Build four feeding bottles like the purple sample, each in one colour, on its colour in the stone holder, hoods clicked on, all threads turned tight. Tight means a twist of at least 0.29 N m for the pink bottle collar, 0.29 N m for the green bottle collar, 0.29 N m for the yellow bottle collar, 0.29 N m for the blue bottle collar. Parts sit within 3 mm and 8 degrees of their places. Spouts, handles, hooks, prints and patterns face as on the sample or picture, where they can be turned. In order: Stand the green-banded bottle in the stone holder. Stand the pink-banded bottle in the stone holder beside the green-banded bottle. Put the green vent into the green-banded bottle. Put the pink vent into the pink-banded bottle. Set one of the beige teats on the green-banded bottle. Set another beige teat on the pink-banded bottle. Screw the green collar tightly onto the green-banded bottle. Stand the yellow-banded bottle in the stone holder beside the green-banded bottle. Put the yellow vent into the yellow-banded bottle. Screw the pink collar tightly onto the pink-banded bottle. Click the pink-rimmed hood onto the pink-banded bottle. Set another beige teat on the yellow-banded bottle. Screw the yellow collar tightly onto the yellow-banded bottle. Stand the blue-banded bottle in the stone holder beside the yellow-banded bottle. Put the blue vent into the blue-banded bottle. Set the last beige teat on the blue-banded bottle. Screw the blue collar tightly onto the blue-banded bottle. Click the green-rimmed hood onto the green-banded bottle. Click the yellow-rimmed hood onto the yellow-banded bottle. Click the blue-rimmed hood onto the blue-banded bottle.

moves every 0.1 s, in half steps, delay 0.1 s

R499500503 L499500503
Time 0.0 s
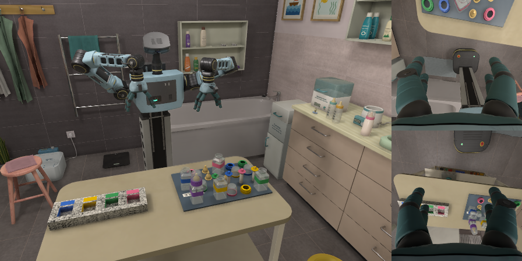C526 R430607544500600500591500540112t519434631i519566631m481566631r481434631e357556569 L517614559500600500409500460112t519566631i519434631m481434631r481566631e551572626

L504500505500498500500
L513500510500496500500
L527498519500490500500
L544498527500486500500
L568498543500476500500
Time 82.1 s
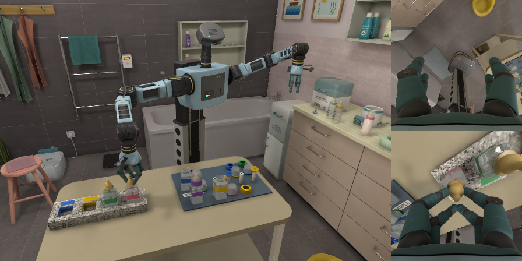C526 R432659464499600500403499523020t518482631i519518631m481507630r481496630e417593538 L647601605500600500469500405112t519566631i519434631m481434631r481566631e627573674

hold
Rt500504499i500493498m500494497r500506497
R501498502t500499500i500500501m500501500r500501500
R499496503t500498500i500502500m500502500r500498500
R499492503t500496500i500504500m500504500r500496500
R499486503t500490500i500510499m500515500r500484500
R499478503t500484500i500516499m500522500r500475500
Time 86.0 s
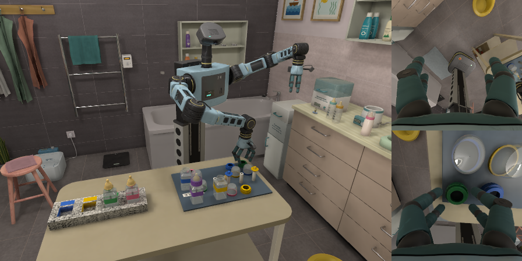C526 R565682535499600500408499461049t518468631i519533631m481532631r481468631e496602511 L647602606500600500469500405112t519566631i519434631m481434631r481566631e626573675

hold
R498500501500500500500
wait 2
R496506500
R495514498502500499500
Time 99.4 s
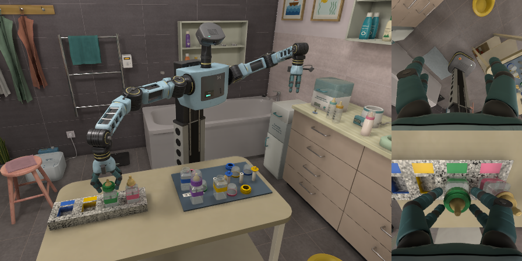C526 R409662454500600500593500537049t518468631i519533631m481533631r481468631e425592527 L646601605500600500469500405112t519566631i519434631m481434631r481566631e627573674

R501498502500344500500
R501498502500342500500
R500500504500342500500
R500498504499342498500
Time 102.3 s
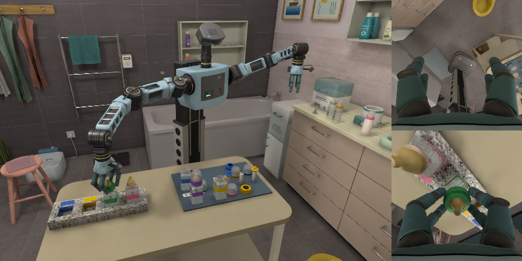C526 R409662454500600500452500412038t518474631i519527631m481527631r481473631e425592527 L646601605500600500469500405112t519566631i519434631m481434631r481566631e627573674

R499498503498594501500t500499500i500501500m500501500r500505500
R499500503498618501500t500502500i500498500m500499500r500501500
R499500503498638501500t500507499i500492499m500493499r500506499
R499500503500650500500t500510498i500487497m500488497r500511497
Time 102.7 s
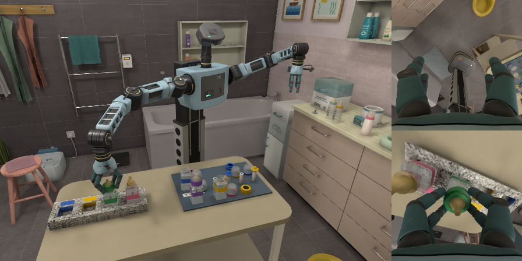C526 R409662454500600500416500447038t518474631i519528631m481527631r481476631e425591527 L647601605500600500469500405112t519566631i519434631m481434631r481566631e627573674

R501500502500658500500t500510497i500485496m500486496r500514496
R501500502500662500500
R501500502500664500500
R500498504500664500500
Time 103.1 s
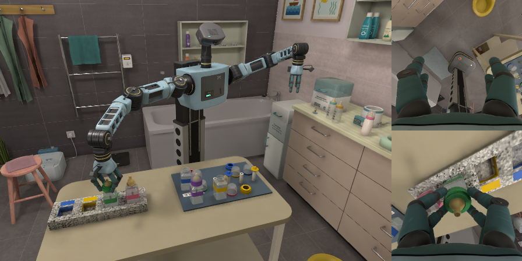C526 R409662454500600501404500529034t519476631i519526631m481524631r481477631e426592527 L646601605500600500469500405112t519566631i519434631m481434631r481566631e627573674

R501498502498662501500
R501500502498662501500
R501500502500662500500
R499500503500664500500
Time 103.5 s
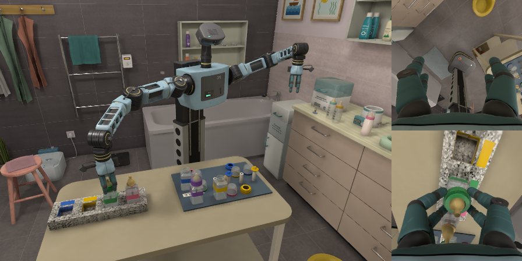C526 R410663454500600500461500592034t519476631i519526631m481524631r481477631e426591527 L646601605500600500469500405112t519566631i519434631m481434631r481566631e627573674

R499498503500664500500
R499500503500664500500
R499500503500664500500
R499500503500664500500
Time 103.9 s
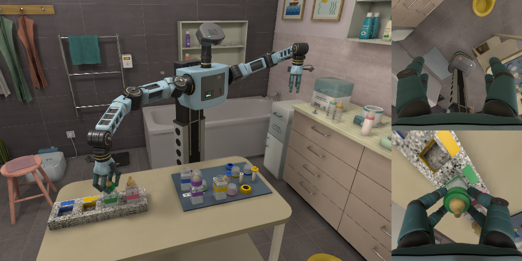C526 R410663454501600500547500588034t519476631i519526631m481524631r481478631e426591527 L646601605500600500469500405112t519566631i519434631m481434631r481566631e627573674

R499498503500664500500
R501498502500662500500
R501500502500662500500
R500500504500662500500
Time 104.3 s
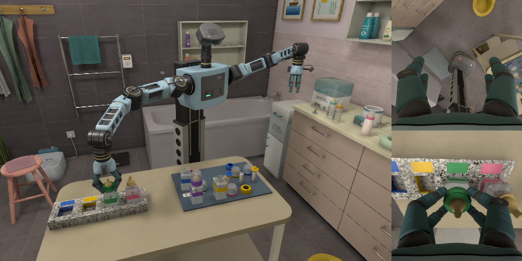C526 R409663453500600499598500519034t519476631i519526631m481524631r481478631e425591527 L646601605500600500469500405112t519566631i519434631m481434631r481566631e627573674

R500500504500664500500
R500498504500662500500
R499498503500654500500
R499498503500640500500
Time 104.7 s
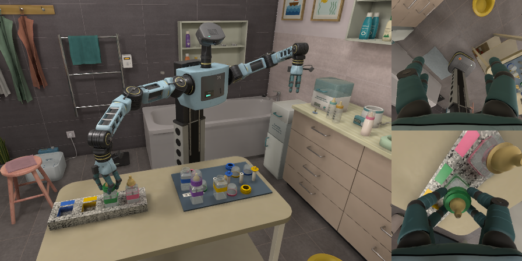C526 R409663453500600499577500436034t519476631i519526631m481524631r481478631e425591527 L646601605500600500469500405112t519566631i519434631m481434631r481566631e627573674

R500498504500614500500
R500498504500588500500
R502498504500556500500
hold
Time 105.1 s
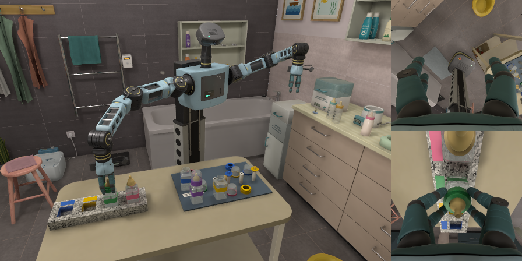C526 R409663454499600500526500403034t519476631i519526631m481524631r481478631e426591527 L646601605500600500469500405112t519566631i519434631m481434631r481566631e627573674

hold
hold
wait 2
R499498503499498498500t500504499i500493498m500494498r500506498
R499496503499494498500t500499500i500499500m500501500r500500501
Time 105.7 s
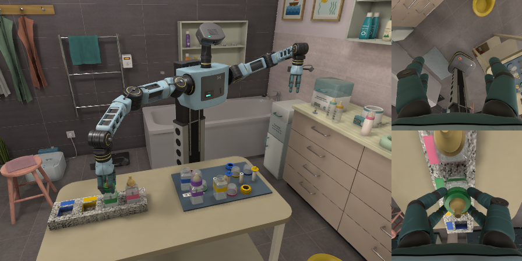C526 R409663454499600500518500402034t519476631i519526631m481524631r481478631e426591527 L646601605500600500469500405112t519566631i519434631m481434631r481566631e627573674

R499496503499484498500t500498500i500502500m500502500r500498500
R500496504500470500500t500496500i500504500m500504500r500496500
R502496504500446500500t500493500i500507500m500507500r500491499
R502496504500418500500t500493500i500507500m500508500r500491500
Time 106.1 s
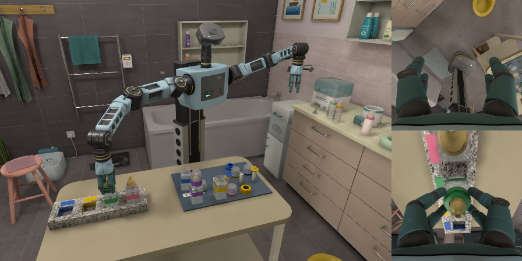C526 R409663454500600500524500403039t519473631i519528631m481527631r481475631e426591527 L646601605500600500469500405112t519566631i519434631m481434631r481566631e627573674

R501496502500388500500t500496500i500503500m500504500r500494500
R499496503500366500500t500499500r500498500
R499498503500354500500i500499500
R499498503500348500500
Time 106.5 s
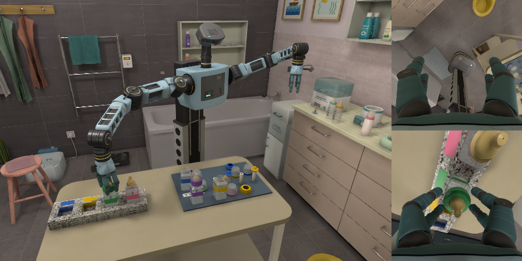C526 R409663454500600500570500428050t519467631i519533631m481533631r481468631e426591527 L646601605500600500469500405112t519566631i519434631m481434631r481566631e627573674

R501498502500344500500
R501498502500344500500
R502498504500342500500
R502498504500344500500
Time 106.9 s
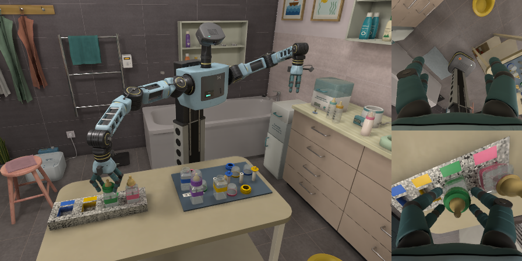C526 R409662454500600500600500504050t519467631i519533631m481533631r481468631e426591527 L646601605500600500469500405112t519566631i519434631m481434631r481566631e627573674

R502498504500344500500
R499498503500344500500
R499498503500344500500
R499498503500344500500
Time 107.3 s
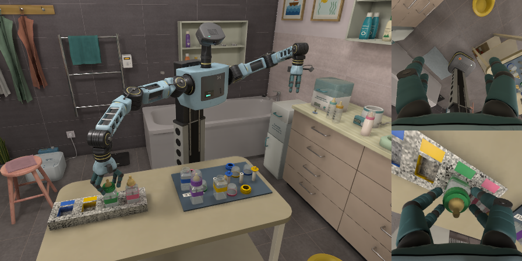C526 R409662454500600501563499578050t519467631i519533631m481533631r481468631e426591527 L646601605500600500469500405112t519566631i519434631m481434631r481566631e627573674

R501498502500344500500
R501498502500342500500
R501498502500342500500
R500498504499344498500
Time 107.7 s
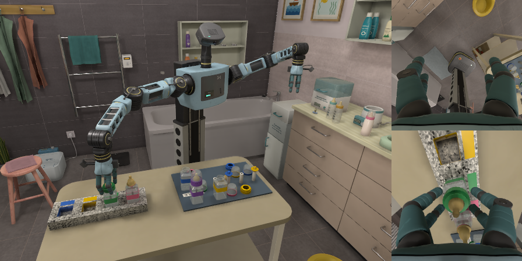C526 R409662454500600501483499599050t519467631i519533631m481533631r481468631e426591526 L646601605500600500469500405112t519566631i519434631m481434631r481566631e627573674

R500498504499344498500
R499498503499344498500
R499498503498344501500
R499498503498344501500
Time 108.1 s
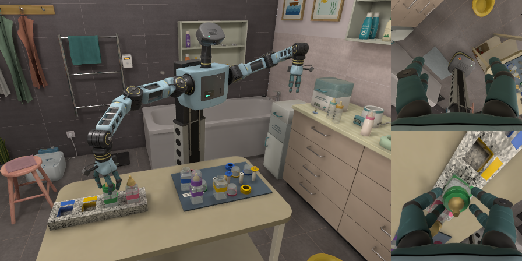C526 R409663454500600500415500552049t519467631i519533631m481533631r481468631e426591527 L646601605500600500469500405112t519566631i519434631m481434631r481566631e627573674

R499498503500350500500
R501498502500360500500
R501498502500382500500
R501498502500408500500
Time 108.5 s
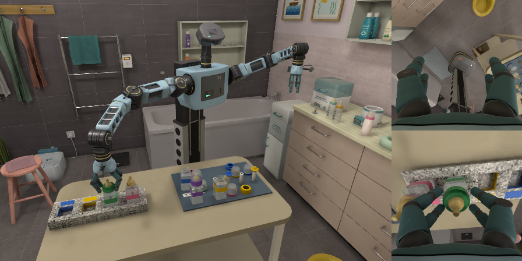C526 R409662454500600500404500473049t519467631i519533631m481533631r481468631e426591527 L646601605500600500469500405112t519566631i519434631m481434631r481566631e627573674

R500498504500442500500
hold
R500498504500488500500
hold
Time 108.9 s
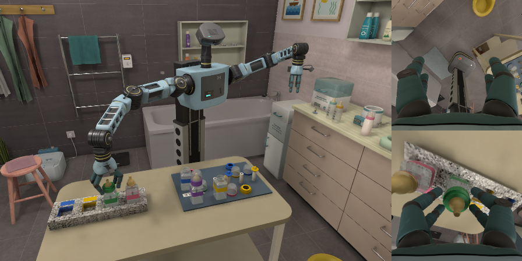C526 R409662454500600500422499437049t519467631i519533631m481533631r481468631e425590527 L646601605500600500469500405112t519566631i519434631m481434631r481566631e627573674

R501498502
hold
hold
R501500502500504500500t500505500i500495500m500495500r500505500
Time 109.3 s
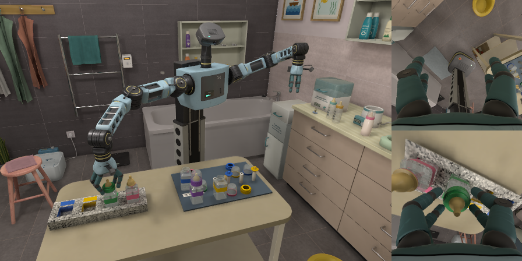C526 R409662454500600500424500436049t519467631i519533631m481533631r481468631e425590527 L646601605500600500469500405112t519566631i519434631m481434631r481566631e627573674

R499502503500508500500
R499502503500514500500t500505500i500495500r500505500
R499500503500522500500t500505500i500495500m500495500r500505500
R499498503500540500500t500505500i500495500r500505500
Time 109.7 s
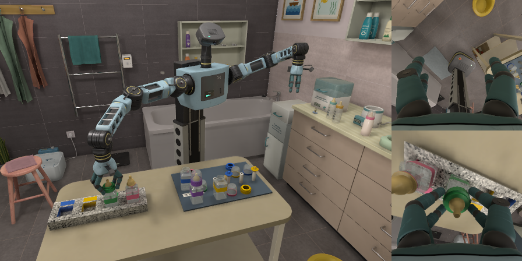C526 R409663454500600500421500439040t519472631i519528631m481528631r481472631e426591527 L646601605500600500469500405112t519566631i519434631m481434631r481566631e627573674

R500498504500562500500t500505500i500495500m500496500r500505500
R502498504500590500500t500499500i500500499m500496500r500499500
R502500504498612501500t500502499i500496499m500498500r500503499
R501500502498632501500t500505499i500491498m500493499r500508498
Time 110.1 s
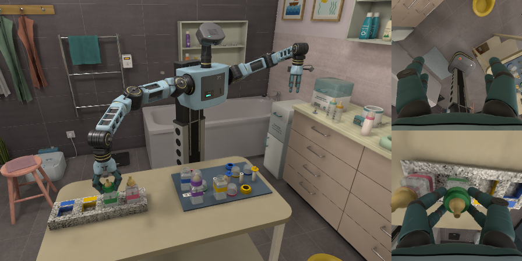C526 R409663454500600500405500470037t519474631i519527631m481525631r481474631e426591527 L646601605500600500469500405112t519566631i519434631m481434631r481566631e627573674

R501500502498644501500t500510497i500486496m500489497r500514496
R501498502500650500500i500486496m500488496r500514496
R501498502500654500500i500486496
R501498502500654500500
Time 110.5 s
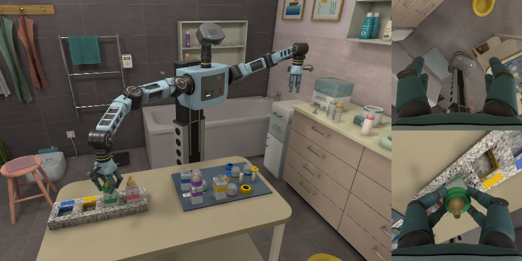C526 R410663454500600500411500545033t519476630i519526631m481524631r481476631e426591527 L646601605500600500469500405112t519566631i519434631m481434631r481566631e627573674

R499498503500654500500
R499498503498654501500
R501498502498654501500
R501498502500646500500
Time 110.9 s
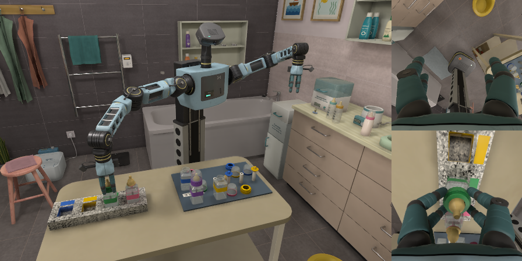C526 R410663453500600500474500597033t519476630i519526631m481524630r481476631e426591526 L646601605500600500469500405112t519566631i519434631m481434631r481566631e627573674

R501498502500632500500
R499500503500610500500
R499500503500584500500
R499498503500554500500
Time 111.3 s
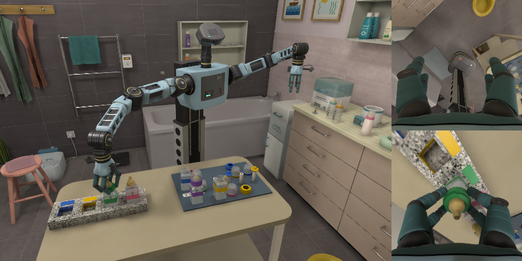C526 R410663453500600500542500591033t519476630i519526631m481524630r481476631e426592526 L646601605500600500469500405112t519566631i519434631m481434631r481566631e627573674

R502498504
Rt499505499i500490498m500493499r500509498
hold
hold
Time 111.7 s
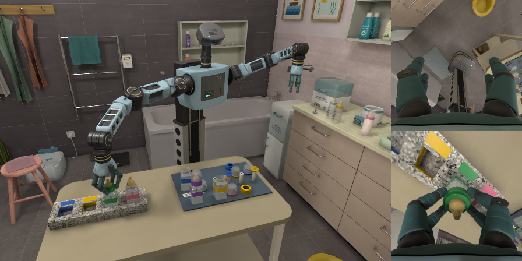C526 R410664453500600501558499582034t519476630i519526631m481524631r481476631e426592526 L646601605500600500469500405112t519566631i519434631m481434631r481566631e627573674

Rm500492498
R499498503500506500500
R499498503500518500500
R499498503500538500500
R499498503500558500500
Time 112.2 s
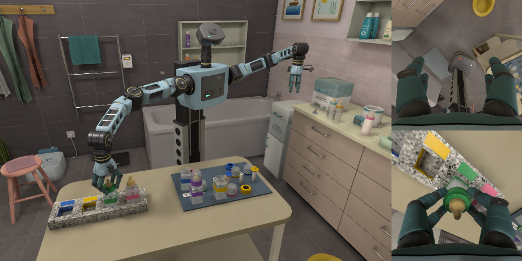C526 R410664453500600501562499579034t518476631i519526631m481525631r481476631e426592526 L646601605500600500469500405112t519566631i519434631m481434631r481566631e627573674

R499498503500576500500
R499498503500590500500
R499498503498588501500t500507499i500487497m500490497r500511498
R500498504500576500500t500508498i500486496m500488497r500512497
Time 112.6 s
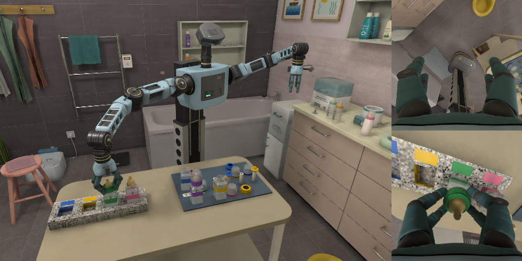C526 R409664453500600501588499548034t518476631i519526631m481525631r481476631e427592526 L646601605500600500469500405112t519566631i519434631m481434631r481566631e627573674

R500498504500554500500
R502498504500532500500i500486496r500513496
R501498502t500507498i500488497m500490497r500511497
Rt500505499i500490498m500492498r500508498
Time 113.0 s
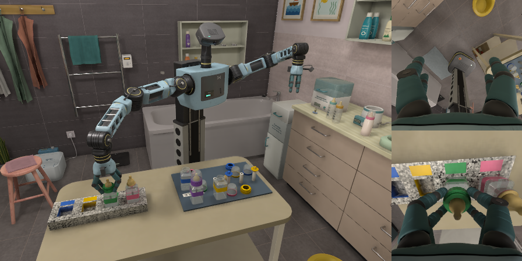C526 R409664453500600500598499520033t519476631i519526631m481524631r481476631e426592526 L646601605500600500469500405112t519566631i519434631m481434631r481566631e627573674

hold
hold
R500498504500512500500r500509498
R499498503500528500500
R499498503500550500500
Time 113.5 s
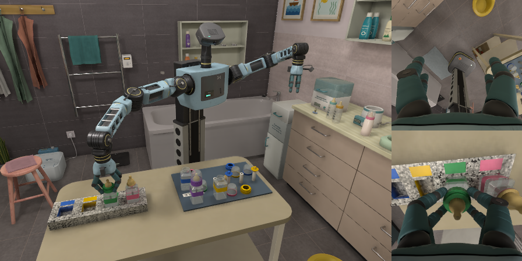C526 R409664453500600500598500518034t519476631i519526631m481524631r481476631e426592526 L646601605500600500469500405112t519566631i519434631m481434631r481566631e627573674

R499498503500570500500
R500498504500584500500
R500498504500590500500t500506498i500488497m500491497r500510497
R502498504500582500500t500507498i500487497m500489497r500512497
